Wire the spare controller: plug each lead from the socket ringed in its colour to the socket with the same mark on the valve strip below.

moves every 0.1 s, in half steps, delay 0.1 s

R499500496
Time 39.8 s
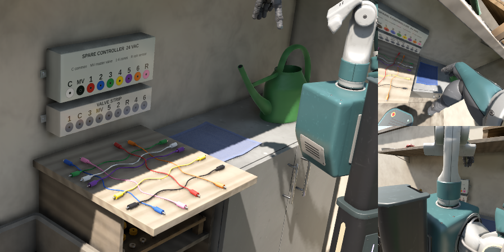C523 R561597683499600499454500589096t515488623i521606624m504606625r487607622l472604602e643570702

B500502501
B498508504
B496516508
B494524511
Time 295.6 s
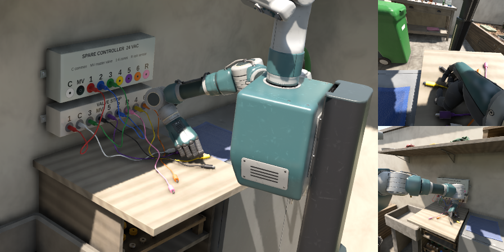C523 R523716702542588520543500410011t517529606i518565608m506544574r490540566l479539560e556641683

R527518508502488500500
R516520504502494500500t500502500i500498500
R506518499t500502499i500498499l500500499
R503512497t500502500i500499500
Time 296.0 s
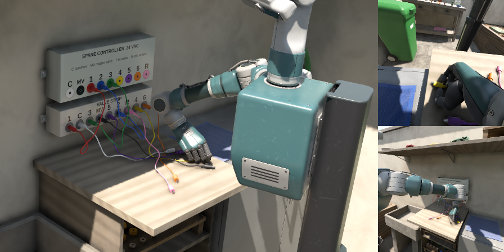C523 R528720704540588524551501414010t517529606i518564608m506544574r490540566l479539560e559641683

Rt500501500i500498500
Rt500503499i500497499m500500498r500501498l501500498
R502504498t500506498i501495498m500500497r500500497l501500497
Ri501495498m500500497r500500497
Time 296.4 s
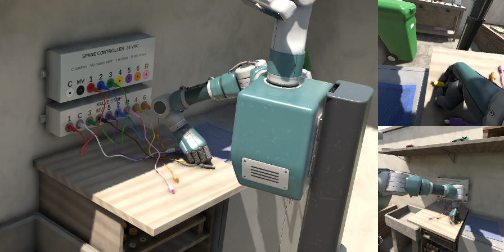C523 R528721704540588524551501414007t518531606i518562607m507544573r490540565l479539559e558642683

R500502498t500504499m500500497r500500497l501500497
Ri500497500m500500497r500500497
R501502496t500503500i500496500m500500497r500500497l500500498
Rt500504499m500500497r500500497l500500498
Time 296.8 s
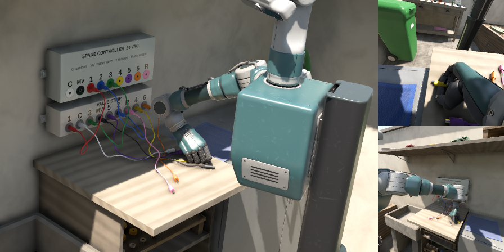C523 R529721704540588524551501414002t518535604i519559606m507544569r490540561l479539555e558642683

Ri501496499m500500497l500500498
Rt500505499i501496499m500500497r500501497l500501498
hold
R500502498t500507498i501494498m500501498l500501499
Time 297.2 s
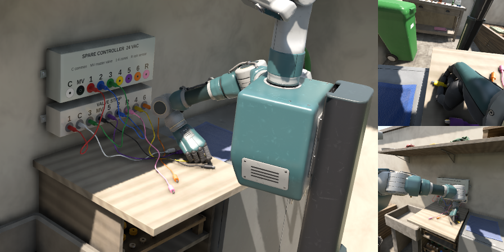C523 R528721704540588524551500414001t518535605i519559606m507544565r490540558l479540552e558642683

R501496496t501513494i502488494m500501500r499502500l500501500
R499488494500502500500t502517490i503484490m500501500
R503466488500512500500t501516491i502485491m500500499r499502499l500501500
R506442481500526500500t501512494i501488494m500501498r500501498l500501499
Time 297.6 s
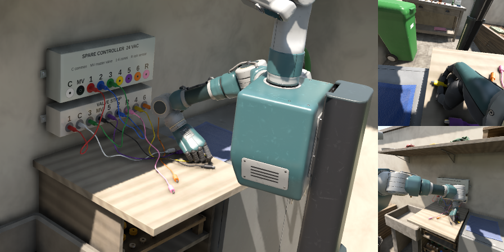C523 R528720704540588524550500414001t518536605i520558607m507545564r490542557l478541552e559642683

R510422474500548500500t500508497i501492497r500501498
R511410470500568500500t501509496i502491496
R492406472500582500500t501511494i502489494e548464507
R468408476500590498500t502513493i503487493
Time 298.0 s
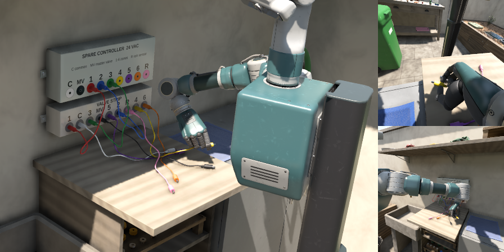C523 R530705699546588510520501402002t518536606i519558607m507546562r490543556l478542551e568636685

R441418489502586498500t502515492i503486492
R420432502504578499500t502517490i503485490
R405440513507570497500t502519489i504483489
R397442520507566495500
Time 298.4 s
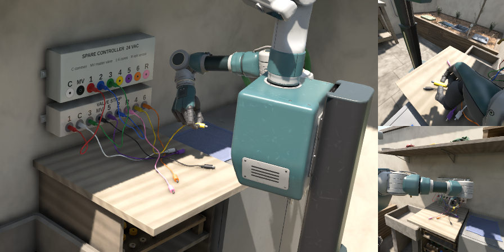C523 R519688696544588483459502409001t518536606i519558607m507546562r490543555l478542551e572631686

R397440522508572494500e459482499
R403436519508582494500e481474502
R414436518508592494500
R423440515506598493500
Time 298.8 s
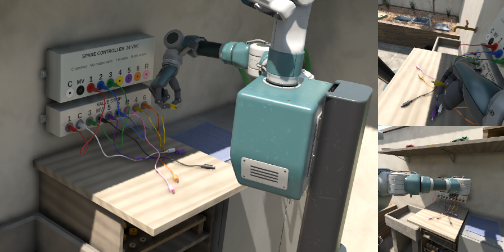C523 R496675700534588465418509443001t518536606i518558607m507546562r490543555l478542551e565628686

R433448514504602493500
R444456510501602494500
R455468508501600496500
R464476506501598496500e544484496
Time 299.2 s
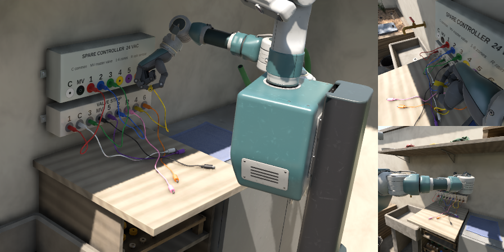C523 R480664703507587451402515512001t518536606i518558607m507546562r490543555l478542551e573624686

R472484504499592496500e534484495
R477490503498588498500e519488498
R481498504498588498500e506494499
R483500504496588499500e494496501
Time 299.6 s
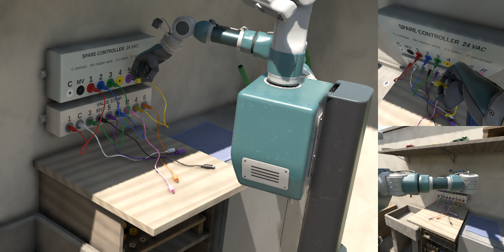C523 R472660706477587456432518571001t518536606i518558607m507546562r490543555l478542551e580621686

R485504503496588499500e475496503
R487510503496594499500e458492503
R488514506496600499500
R488518508498598500500
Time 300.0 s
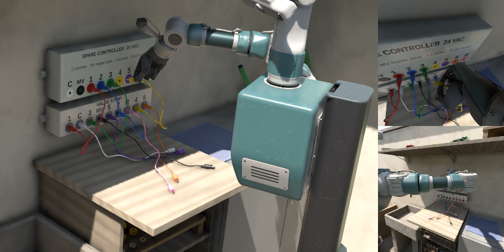C523 R468661708455586477490521597001t518536606i518558607m507546562r490543555l478542551e576619686

R485522511498590500500
R483520513500574500500
R483518513500556500500e430500490
R488512510500536500500t502516490i503484490e453496491
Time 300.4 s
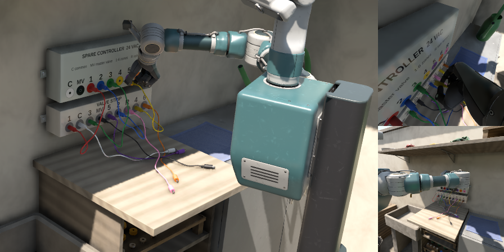C523 R464665712449586507550523583001t518536606i518558607m507546562r490543555l478542551e559620686

R495506505500520500500t501512493i502488493
R500502502500510500500t501507496i502492495m500500499l500500499
hold
Rt501508496i502492496m500499500
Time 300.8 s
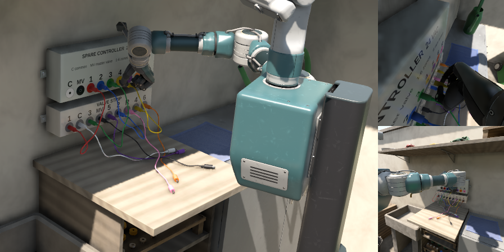C523 R462668714451586516565523572001t518536606i518558607m507546562r490543555l478542550e552619684

Rl501500501
hold
R498496498498502498500
R496494499497504497500
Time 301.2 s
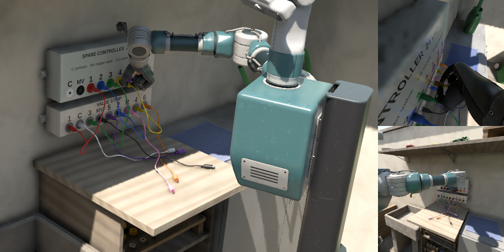C523 R462668714451586516565523572001t518535606i519558607m507545562r490543555l478542550e552619684

R494494499497506497500
R494494501497506495500
R494496501
R495496503
